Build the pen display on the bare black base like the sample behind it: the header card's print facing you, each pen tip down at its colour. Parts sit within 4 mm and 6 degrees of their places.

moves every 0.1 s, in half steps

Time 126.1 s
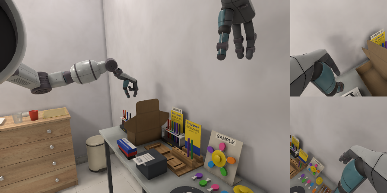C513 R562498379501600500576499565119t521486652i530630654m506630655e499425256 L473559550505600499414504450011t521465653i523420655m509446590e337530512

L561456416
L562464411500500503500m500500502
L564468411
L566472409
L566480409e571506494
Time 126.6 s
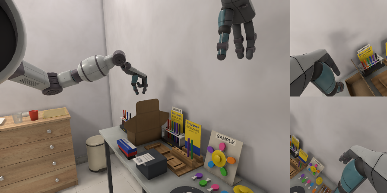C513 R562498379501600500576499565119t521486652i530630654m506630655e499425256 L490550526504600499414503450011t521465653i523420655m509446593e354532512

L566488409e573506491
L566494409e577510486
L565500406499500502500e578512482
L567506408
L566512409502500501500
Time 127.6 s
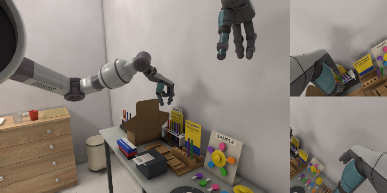C513 R562498379501600500576499565119t521486652i530630654m506630655e499425256 L526559478502600499414501449011t521465653i523420655m509446593e394540498

L561550418502500501500
L560554420
L559558421e555520452
L555566426
L551570431
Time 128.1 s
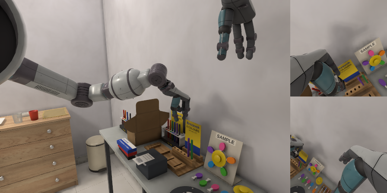C513 R562498379501600500576499565119t521486652i530630654m506630655e499425256 L542574457501600500414501449011t521465653i523420655m509446593e410546485

L544578440500500500500
L537582453
L521578473e506524469
L506570492e492522484
L500554503e488518493
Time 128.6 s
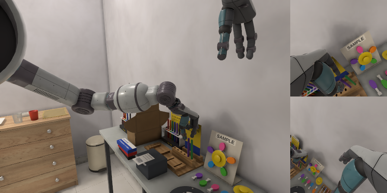C513 R562497379501600500576499565119t521486652i530630654m506630655e499425256 L548594449501600500414500449011t521465653i523420655m509446593e416553474

L497548500
L499526502
hold
hold
hold
L500500500
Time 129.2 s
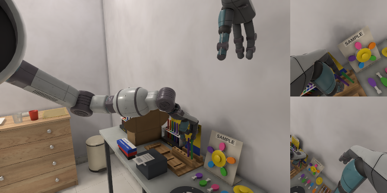C513 R562498379501600500576499565119t521486652i530630654m506630655e499425256 L548599449501600500414501449011t521465653i523420655m509446593e415555473

L503500500
hold
hold
hold
Lt500497500i500504500
Lt500496500i500505500
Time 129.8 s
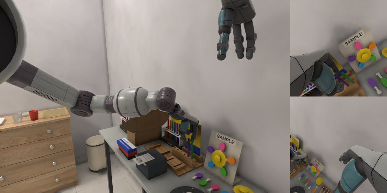C513 R562498379501600500576499565119t521486652i530630654m506630655e499425256 L549599449501600500414501449010t521464653i523421655m509446593e415555473

Lt500496500i501505500
Lt500496500i501506500
Lt500496500i501505500
Lt500496500i500505500
Lt500496500i500505500
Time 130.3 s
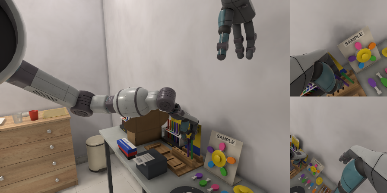C513 R562498379501600500576499565119t521486652i530630654m506630655e499425256 L549599449501600500414501449000t521458653i524429655m509446593e415555473

Lt500501500i500503500
Lt501496499i501506498m500500499
Lt501490497i502510496m500501496
Lt501485495i502512495
Lm500500496
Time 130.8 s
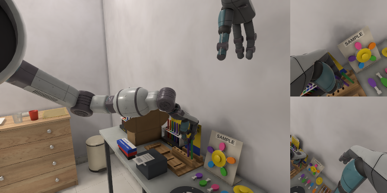C513 R562498379501600500576499565119t521486652i530630654m506630655e499425256 L548599449501600500414501449000t521456653i525432655m509446590e415555473

L500488500t501486496i502513496m500500496
L500470500m500500496
L500450500t502487496m500500496
L498438499
L496430502i502514495m500500496e509472517
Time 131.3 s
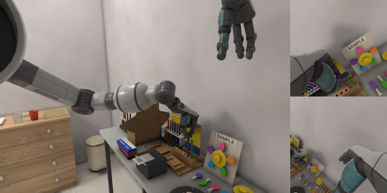C513 R562498379501600500576499565119t521486652i530630654m506630655e499425256 L548589449502600500414501449000t521456653i524431655m509446584e416553474

L493424509e507466523
L483416525e498466532
L469414539m500499498e484468541
L460416555
L455418561
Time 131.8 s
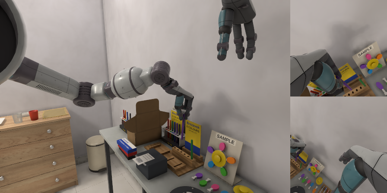C513 R562498379501600500576499565119t521486652i530630654m506630655e499426256 L542567457502600500414501449000t521456653i524431655m509445580e414544484

L450424565
L447428568
L447432568e453468550
L449432569500500500500e455464548
L447430571
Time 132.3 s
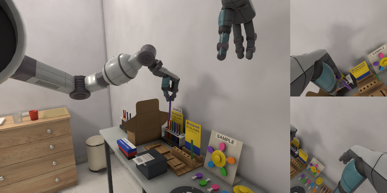C513 R562498379501600500576499565119t521486652i530630654m506630655e499425256 L528548474502600500414502450000t521456653i524431655m509445579e402536496

L446434569
L446434569
L445434571
L443438573
L442444574e445466535
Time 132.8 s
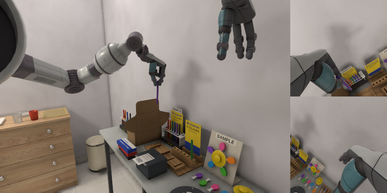C513 R562498379501600500576499565119t521486652i530630654m506630655e499425256 L513530493502600500414502450000t521456653i524431655m509445579e389528506

L440452577500500500500
L436460582
L433478582
L434494585
L434514585500500500500
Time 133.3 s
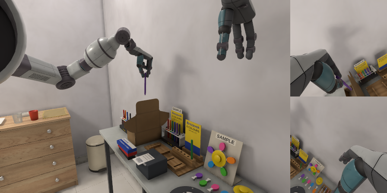C513 R562498379501600500576499565119t521486652i530630654m506630655e499425256 L496522515502600500414502450000t521456653i524431655m509445579e371523513

L434530581
L437544578e415508508
L441554576
L443562573
L446570567
